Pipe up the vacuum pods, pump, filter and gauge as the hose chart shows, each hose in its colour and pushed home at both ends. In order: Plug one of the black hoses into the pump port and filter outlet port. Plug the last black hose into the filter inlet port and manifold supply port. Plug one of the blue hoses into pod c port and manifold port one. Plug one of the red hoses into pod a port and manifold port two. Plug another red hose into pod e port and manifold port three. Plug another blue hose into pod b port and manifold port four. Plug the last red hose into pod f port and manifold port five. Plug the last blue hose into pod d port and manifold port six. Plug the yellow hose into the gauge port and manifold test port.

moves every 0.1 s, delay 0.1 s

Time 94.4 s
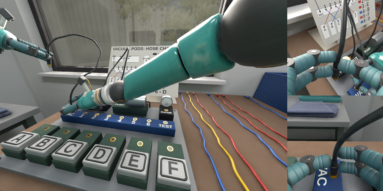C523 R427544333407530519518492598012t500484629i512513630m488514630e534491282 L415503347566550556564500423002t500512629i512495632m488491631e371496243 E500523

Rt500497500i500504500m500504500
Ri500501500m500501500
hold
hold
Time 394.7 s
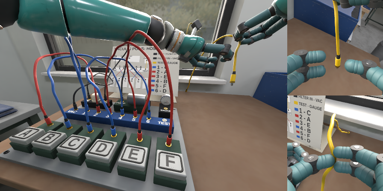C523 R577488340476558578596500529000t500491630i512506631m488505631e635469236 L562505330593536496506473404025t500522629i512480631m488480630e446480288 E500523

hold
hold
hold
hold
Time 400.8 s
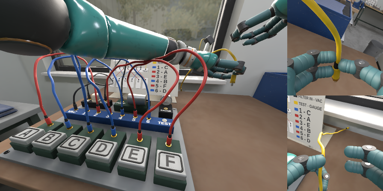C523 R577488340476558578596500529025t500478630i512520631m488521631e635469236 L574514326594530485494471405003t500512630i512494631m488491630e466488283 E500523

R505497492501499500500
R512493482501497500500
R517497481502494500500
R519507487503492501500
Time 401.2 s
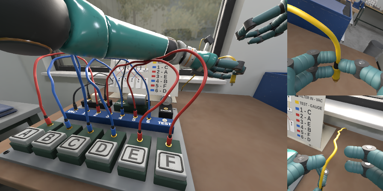C523 R579487336475557578595500531025t500478630i512520631m488521631e637465231 L574514326594530485494471405003t500512630i512494631m488491630e466488282 E500523

R515509495502494501500
R507504499501497501500
Le500506498
L500500500500500501500
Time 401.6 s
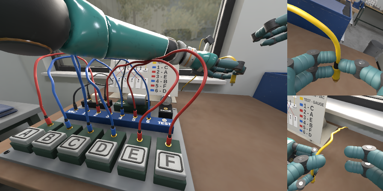C523 R585489333468554577592500539025t500478630i512520631m488521631e638459222 L574514326594530485494471405003t500512630i512494631m488491630e466488283 E500523

R502503500501499500500 L498498500501500502500e500506498
R511517503502493501500 L490486506507501505500e491495504
R521531505503489501500e504519496 L482475512511501509500
R526534502505489502500e505529492 L478469515514502511500
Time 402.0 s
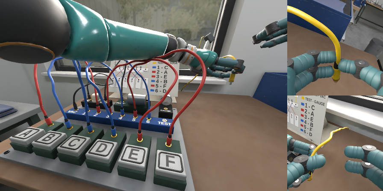C523 R586492334464553577590500543025t500478630i512520631m488521631e638460221 L572512327593534486495474403003t500512630i512494631m488491630e465489283 E500523

R527532495505492502500e505532487 L478468514514502512500
R528527485504496501500 L478467514514502512500
R527525477502499500500 L478470514514501511500
R526518471501503500500e503519465 L479469513514501510500
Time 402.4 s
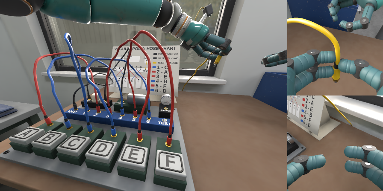C523 R598506332454548575585499553025t500478630i512520631m488521631e640472215 L562499334585552493495494400002t500512630i512494631m488491630e458475287 E500523

R525518466500506500500 L481472512512501510500
R526517464500507500500 L484474510511499509500
R526517462500507501500 L486476509511495507500
R526516461500507501500 L488477507510492504500i500511494
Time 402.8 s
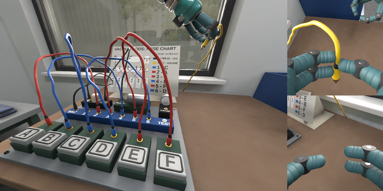C523 R609514318459547578588498547025t500478630i512520631m488521631e641478198 L554487340577564503494512401002t500512630i512494631m488491630e454462287 E500523

R525515463500507500500 L492479505509489502500
R516510477500505500500 L495483502508486500500
R506504492 L498485500508485498500t500489493m500508496
L499486500507484497500
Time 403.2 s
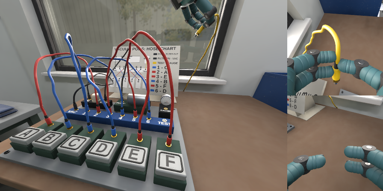C523 R619519304467546582592499538025t500478630i512520631m488521631e638484181 L550478342572565524509526404002t500512629i512494631m488491630e446452287 E500523

L500486500507484496500
L500485500507484496500
L499485499506483497500
L499485499506483497500
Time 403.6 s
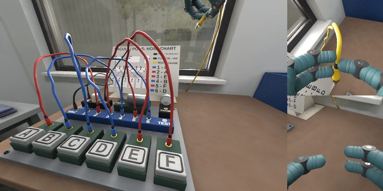C523 R619520304467547582593499538025t500478630i512520631m488521631e638484181 L550472343567557548532535412002t500512629i512494631m488492630e442441284 E500523

L500485500507483496500
L500486501507483496500
L500486500507483497500
L500485500507484497500
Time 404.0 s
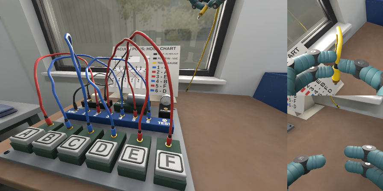C523 R619520304467547582592499538025t500478630i512520631m488521631e638484181 L549466343555548568554541427002t500512629i512494632m488491630e445433281 E500523

L500485500506485497500
L500486500505487497500
L500485500504490498500
L500485500503494499500
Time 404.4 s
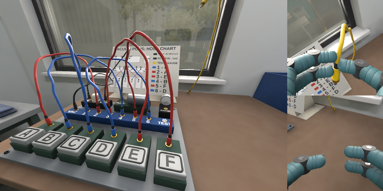C523 R619520304467547582592499538025t500478630i512520631m488521631e638484181 L549459343541539582571544444002t500512629i512495631m488491630e452429279 E500523

L500485499502496499500
L500485499m500509495
L500485500
L500485500
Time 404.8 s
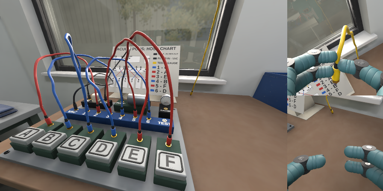C523 R619520304467547582592499538025t500478630i512520631m488521631e638484181 L549453343536536586575544450002t500512629i512495631m488491630e455427277 E500523

L500486500
L500490500
hold
hold
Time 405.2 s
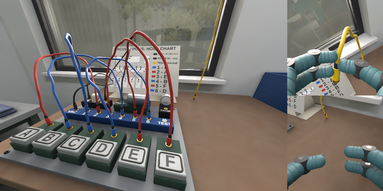C523 R619520304467547582592499538025t500478630i512520631m488521631e638484181 L549447343536536586575545451001t500512629i512495631m488492630e455425275 E500523

hold
hold
hold
hold
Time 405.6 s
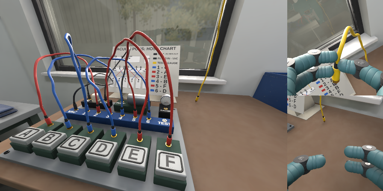C523 R619520304467547582592499538025t500478630i512520631m488521631e638484181 L549447343536536586575545451001t500512629i512495631m488492630e455425275 E500523

hold
R488510516502499501500
R477519531505499501500
R473522538507499501500
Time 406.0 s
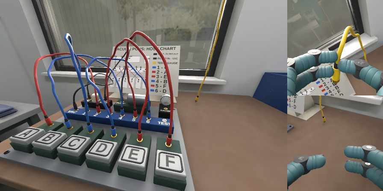C523 R617521306466545582592499539025t500478630i512520631m488521631e638485184 L549447343536536586575545451001t500512629i512496631m488492630e455425276 E500523

R473523538507499501500
R472522537507499502500
R472522537507499502500
R473522536506499501500
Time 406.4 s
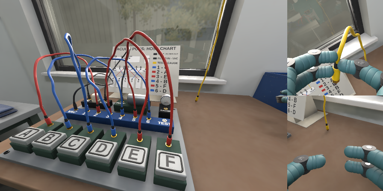C523 R605530323464536586592497540025t500478630i512520631m488521631e638495200 L549447343536536586575545451001t500512629i512496631m488492630e455425275 E500523

R472523537506499501500
R472522537506499501500
R472521537506499501500
R475519536506499501500
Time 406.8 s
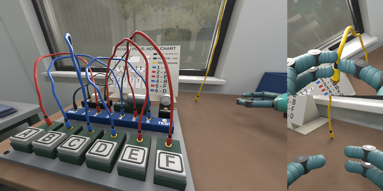C523 R594540339461527588591495541025t500478630i512520631m488521631e631511215 L549447343536536586575545451001t500512629i512496631m488492630e455425275 E500523

R477517535504499501500
R479514535503500501500
R482511533502500500500
R489507520501500500500
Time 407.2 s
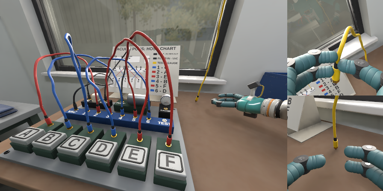C523 R584546354460520589591494542025t500478630i512520631m488521631e616527228 L549447343536536586575545451001t500512629i512496631m488492630e455425275 E500523

hold
hold
hold
hold
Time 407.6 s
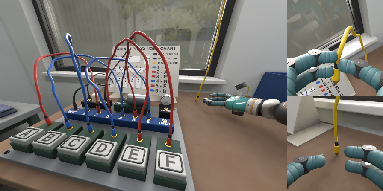C523 R581548360460519590591493542025t500478630i512520631m488521631e611530233 L549447343536536586575545451001t500512629i512496631m488492630e455425275 E500523

hold
hold
R499501502500501501500
R495503510501505502500
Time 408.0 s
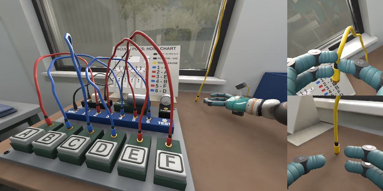C523 R581548359460519590591493542025t500478630i512520631m488521631e611529233 L549447343536536586575545451001t500512629i512496631m488492630e455425275 E500523

R491505519502509503500
R490505522502509503500
R492505520502508502500e493496519
R494504517502505501500e490499516
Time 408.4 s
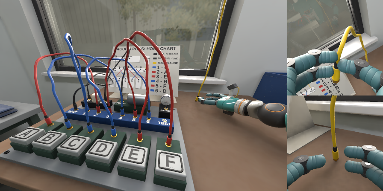C523 R578550366468516594594496533025t500478630i512520631m488521631e607530238 L549447343536536586575545451001t500512629i512496631m488492630e455425275 E500523

R496503515501503501500e483506512
R496500514e475512509
R496502511e473513507
R498503506e483508504
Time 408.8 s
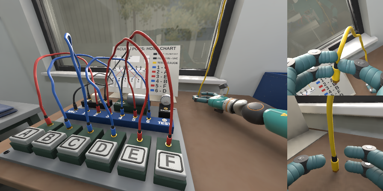C523 R576550373473514595596497527025t500478630i512520631m488521631e600532244 L549447343536536586575545451001t500512629i512496631m488491630e455424275 E500523

hold
hold
Rt500506500i500495500m500495500
hold
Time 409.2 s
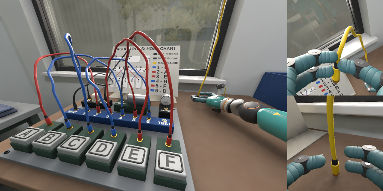C523 R576551375473514595596497527025t500478630i512520631m488521631e596534245 L549447343536536586575545451001t500512629i512496631m488491630e455425275 E500523

Rt500506500i500494500m500495500
Ri500494500m500495500
Rt500503500i500494500m500495500
Ri500494500m500495500
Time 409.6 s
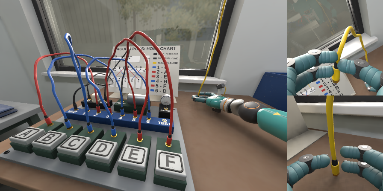C523 R576551374473514595596497527013t500485630i512514631m488515631e596534245 L549447343536536586575545451001t500512629i512496631m488491630e455425275 E500523

Rt500503499i500494499m500494499
Rt500504499i500494499m500494499
Rt500500499i500499499m500499499
Rt500503498i500498498m500498498
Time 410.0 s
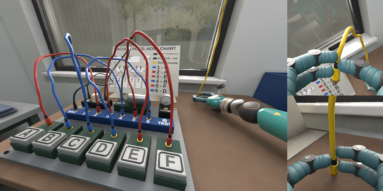C523 R576551374473514595596497527005t500487630i512508631m488510631e596534245 L549447343536536586575545451001t500512629i512496631m488491630e455425275 E500523

Rt500504498i500497498m500497498
Rt500504498
hold
hold
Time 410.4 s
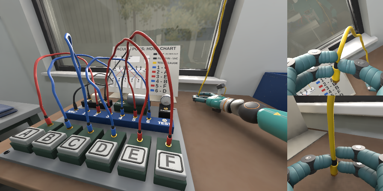C523 R576551374473514595596497527004t500487629i512507630m488510630e596534245 L549447343536536586575545451001t500512629i512496631m488491630e455425275 E500523

R500498500 L500501500500499500500
R499489498t500506497i500495498m500495498e508497498 L499509499501496499500
R499479496t500509495i500492496m500492496e506500495 L499517497502493498500
R499475494t500511493i500491495m500491495e499505493 L499522496502492497500
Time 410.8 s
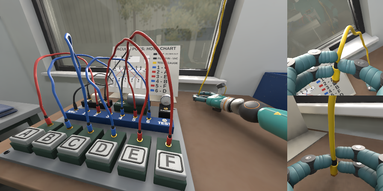C523 R576549374473514595596497527004t500488629i512507630m488510630e597533244 L548448343534535587576544453001t500512629i512496631m488491630e456425275 E500523

R500473493500499500500e496507493 L498523497502491497500
R502468490499497499500t500510494 L497532496502487497500
R506464485498495498500 L497540495503484496500
R511465481498493497500 L498542494504483495500
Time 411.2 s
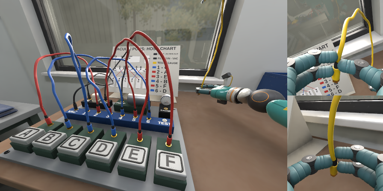C523 R575537371471515595596497529002t500489629i512506630m488509630e598535241 L547459342522532592584542466001t500512629i512496631m488491630e461429277 E500523

R514472478497489496500m500491496 L496543494503482495500
R517477476495486496500 L494543494503483495500
R519481473495484495500e534473489 L492545494503485494500
R520485472495483494500e525478490 L489545495503487493500
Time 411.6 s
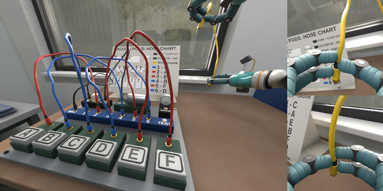C523 R581524361459521589590493543002t500489629i512506630m488509630e612526236 L545478340500526596593536490001t500512629i512496631m488491630e473440277 E500523

R520484471495483494500 L484545495503489492500
R518487469496484496500 L480545495504492490500e504520503
R516492466496486497500t500510494m500491495 L478547494504494490500e501517503
R513498462497490498500 L476545495503494490500e500515503
